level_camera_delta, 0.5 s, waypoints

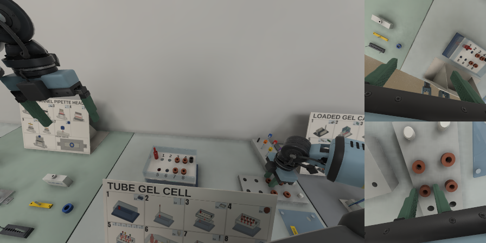R 386 530 274, 0 100 0, -12 0 -99, 32. L -302 193 268, 0 100 0, 99 0 17, 110. Base. Camera 1406, 0 60 80, 100 0 0

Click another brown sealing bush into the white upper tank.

R500499500500500500468 L500500500 B500500500
